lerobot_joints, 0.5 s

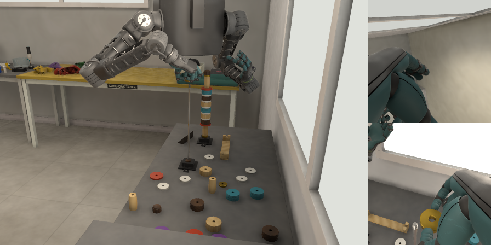R joints 20 49 -22 132 90 -81 3, 330 -114 410, -40 22 -89, 48 88 0, 19, tips 17 23 107, 17 70 108, 6 45 65, -10 42 58. L joints -52 5 6 134 149 -71 -20, 207 154 492, -18 -76 63, -96 -2 -29, 96, tips 15 12 123, 21 -106 124, 4 -106 125, -13 -107 122. Torso joints 497. Base. Camera 1545 -536 695, -89 30 -34, 31 95 1
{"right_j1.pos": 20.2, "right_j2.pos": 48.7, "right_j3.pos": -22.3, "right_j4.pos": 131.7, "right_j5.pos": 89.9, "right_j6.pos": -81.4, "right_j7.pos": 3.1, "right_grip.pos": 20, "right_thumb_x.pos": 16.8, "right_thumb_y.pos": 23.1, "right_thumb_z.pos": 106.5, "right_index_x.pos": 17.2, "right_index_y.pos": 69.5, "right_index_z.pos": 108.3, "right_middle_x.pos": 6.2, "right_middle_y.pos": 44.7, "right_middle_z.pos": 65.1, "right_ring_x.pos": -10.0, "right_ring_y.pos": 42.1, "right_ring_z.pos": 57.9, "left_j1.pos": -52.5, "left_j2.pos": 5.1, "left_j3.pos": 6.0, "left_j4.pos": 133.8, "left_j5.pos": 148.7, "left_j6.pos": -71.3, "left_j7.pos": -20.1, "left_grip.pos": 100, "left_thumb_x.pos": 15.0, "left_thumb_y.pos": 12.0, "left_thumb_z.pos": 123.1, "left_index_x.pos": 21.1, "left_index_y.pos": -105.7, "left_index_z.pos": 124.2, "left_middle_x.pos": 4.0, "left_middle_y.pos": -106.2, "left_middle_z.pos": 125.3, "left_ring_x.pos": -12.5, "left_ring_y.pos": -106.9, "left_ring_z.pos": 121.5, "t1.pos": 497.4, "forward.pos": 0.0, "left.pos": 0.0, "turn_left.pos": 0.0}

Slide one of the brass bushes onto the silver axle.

{"right_j1.pos": 18.8, "right_j2.pos": 48.8, "right_j3.pos": -22.5, "right_j4.pos": 133.6, "right_j5.pos": 89.3, "right_j6.pos": -80.4, "right_j7.pos": 4.3, "right_grip.pos": 4, "right_thumb_x.pos": 17.1, "right_thumb_y.pos": 25.2, "right_thumb_z.pos": 105.3, "right_index_x.pos": 17.9, "right_index_y.pos": 64.4, "right_index_z.pos": 106.7, "right_middle_x.pos": 6.2, "right_middle_y.pos": 44.7, "right_middle_z.pos": 65.0, "right_ring_x.pos": -10.0, "right_ring_y.pos": 42.1, "right_ring_z.pos": 57.8, "left_j1.pos": -52.4, "left_j2.pos": 5.1, "left_j3.pos": 6.0, "left_j4.pos": 133.8, "left_j5.pos": 148.7, "left_j6.pos": -71.3, "left_j7.pos": -20.1, "left_grip.pos": 100, "left_thumb_x.pos": 15.0, "left_thumb_y.pos": 12.0, "left_thumb_z.pos": 123.1, "left_index_x.pos": 21.1, "left_index_y.pos": -105.6, "left_index_z.pos": 124.2, "left_middle_x.pos": 4.0, "left_middle_y.pos": -106.2, "left_middle_z.pos": 125.3, "left_ring_x.pos": -12.6, "left_ring_y.pos": -106.9, "left_ring_z.pos": 121.5, "t1.pos": 497.4, "forward.pos": 0.0, "left.pos": 0.0, "turn_left.pos": 0.0}
